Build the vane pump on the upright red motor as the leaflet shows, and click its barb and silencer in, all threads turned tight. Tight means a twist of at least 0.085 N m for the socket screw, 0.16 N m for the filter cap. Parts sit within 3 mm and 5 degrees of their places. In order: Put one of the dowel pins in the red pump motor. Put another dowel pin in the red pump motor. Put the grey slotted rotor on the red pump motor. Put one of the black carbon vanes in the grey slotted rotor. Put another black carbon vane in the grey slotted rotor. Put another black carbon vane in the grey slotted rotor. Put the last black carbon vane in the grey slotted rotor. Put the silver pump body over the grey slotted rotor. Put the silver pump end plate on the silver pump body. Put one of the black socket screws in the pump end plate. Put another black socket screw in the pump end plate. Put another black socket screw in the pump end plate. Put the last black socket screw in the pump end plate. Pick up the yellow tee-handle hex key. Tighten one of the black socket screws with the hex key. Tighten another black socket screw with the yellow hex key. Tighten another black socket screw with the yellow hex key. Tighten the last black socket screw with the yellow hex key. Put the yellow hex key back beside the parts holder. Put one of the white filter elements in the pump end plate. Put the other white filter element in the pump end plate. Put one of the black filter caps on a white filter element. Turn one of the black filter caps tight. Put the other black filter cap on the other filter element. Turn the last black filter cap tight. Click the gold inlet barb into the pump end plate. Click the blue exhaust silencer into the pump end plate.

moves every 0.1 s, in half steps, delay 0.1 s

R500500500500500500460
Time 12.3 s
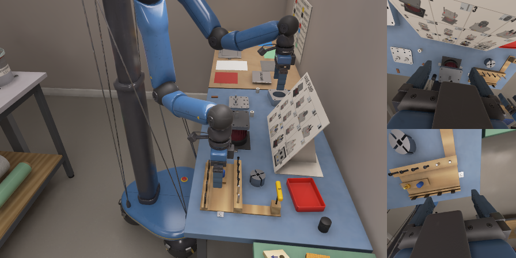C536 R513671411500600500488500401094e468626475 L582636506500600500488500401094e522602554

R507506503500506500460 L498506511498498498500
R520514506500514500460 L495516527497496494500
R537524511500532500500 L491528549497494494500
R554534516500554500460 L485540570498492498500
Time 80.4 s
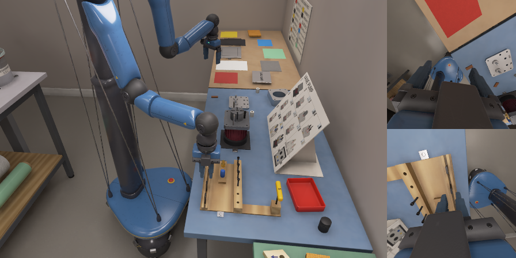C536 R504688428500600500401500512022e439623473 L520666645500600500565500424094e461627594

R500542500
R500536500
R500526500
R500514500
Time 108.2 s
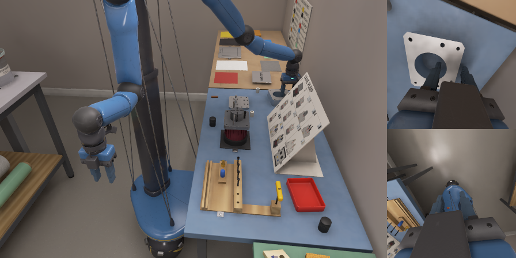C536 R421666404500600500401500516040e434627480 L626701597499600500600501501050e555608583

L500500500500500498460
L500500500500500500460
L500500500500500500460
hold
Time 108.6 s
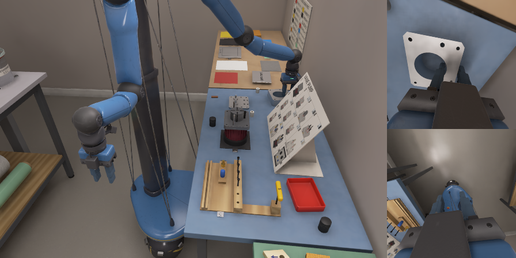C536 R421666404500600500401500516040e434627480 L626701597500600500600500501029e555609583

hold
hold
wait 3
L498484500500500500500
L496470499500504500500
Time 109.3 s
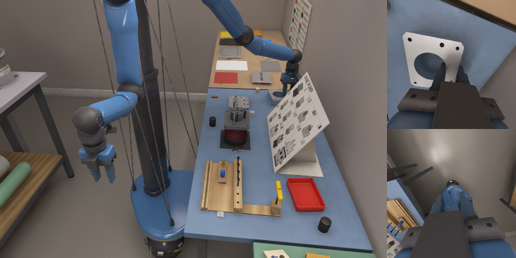C536 R421666404500600500401500516040e434627480 L626701596500600500600500500029e555609583

L484462491500516502500
L465462478502528502500
L447456465502540502500
L439452457503548504500
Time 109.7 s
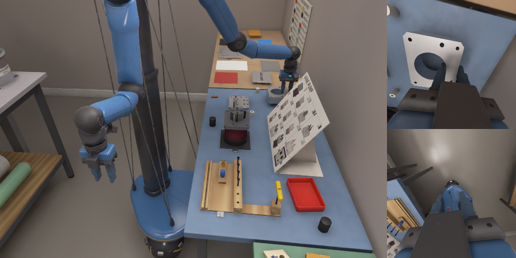C536 R421666404500600500401500516040e434627480 L621695593501600501599499484029e546615581

L438456455502550502500
L440462454502550502500
L442464452503550504500
L443464450502550502500
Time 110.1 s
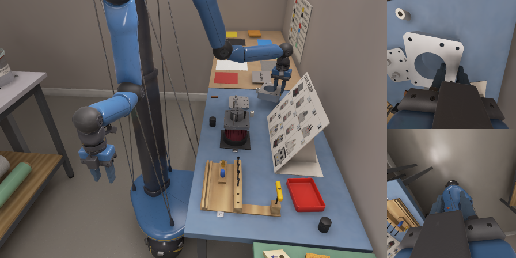C536 R421666404500600500401500516040e434627480 L607687583501600502585500448029e529623576

L445464447502552502500
L447464445502552502500
L448464443502550502500
L450464442504550501500
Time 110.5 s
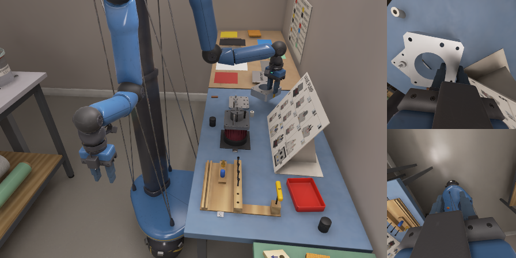C536 R421666404500600500401500516040e434627480 L595680571502600502558501418029e515626573

L454464442504550499500
L456464439502550500500
L457464437502550500500
L461464434504550499500
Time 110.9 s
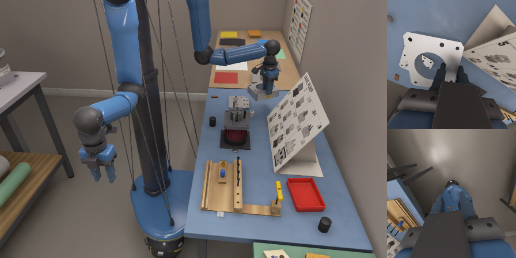C536 R421666404500600500401500516040e434627480 L585674558504600503522502402029e506627572

L464464431504550499500
L468464431502552498500
L472464428502552498500
L474464428504550497500
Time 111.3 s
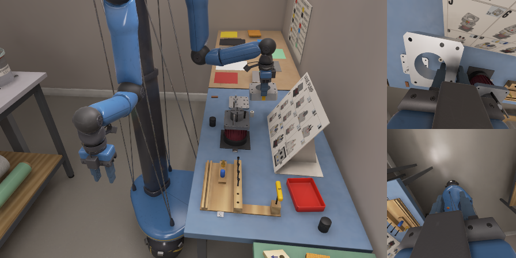C536 R421666404500600500401500516040e434627480 L577667542506600501482502402029e502627572

L480464427502550498500
L483466424502550498500
L487464421501550496500
L487464423501550496500
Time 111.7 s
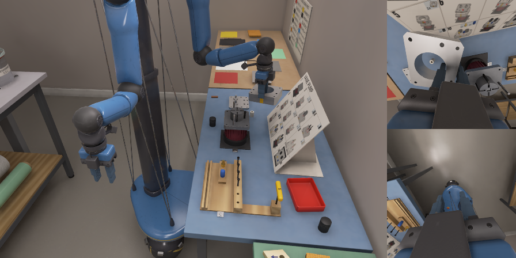C536 R421666404500600500401500516040e434627480 L572661526507600499445503416029e505627570

L491466422501550496500
L493466422501550496500
L497464421499550496500
L499466421499550496500
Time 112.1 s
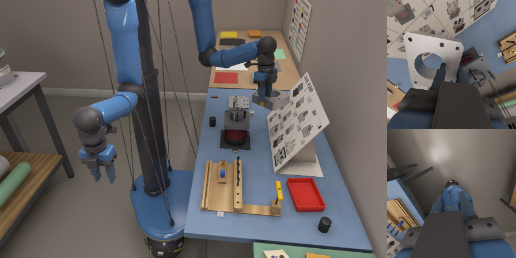C536 R421666404500600500401500516040e434627480 L570655508507600496417504444029e511626563

L499466423501550496500
L501468429499546496500
L501472443499536494500
L501478461499526494500
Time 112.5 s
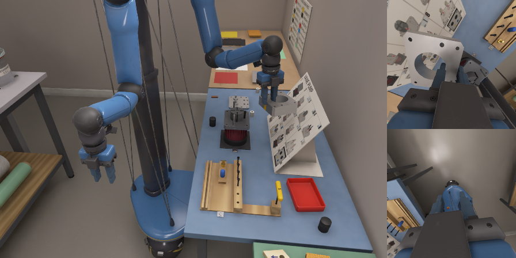C536 R421666403500600500401500516040e434627480 L570650491506600493402504478029e518623552

L499484482499512496500
hold
hold
L500492502499500496500
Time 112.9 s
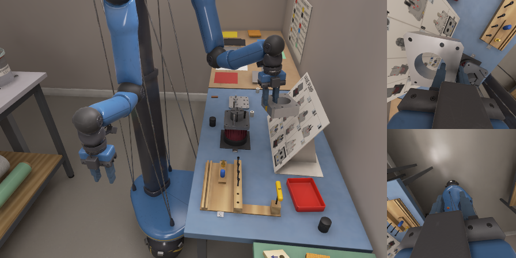C536 R421666403500600500401500516040e434627480 L570648487506600492401504487029e520622549

B499499501
B496497507
B490492517
L496490503501500494500 B483486530
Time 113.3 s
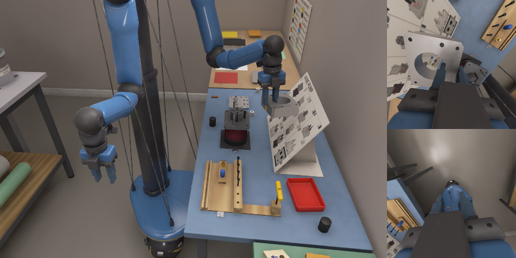C536 R422666403500600500401500515040e433627480 L570649489506600492401504485029e519622549

L493488503 B476481541
B471477551
L490486502499500496500 B467473558
B465470563
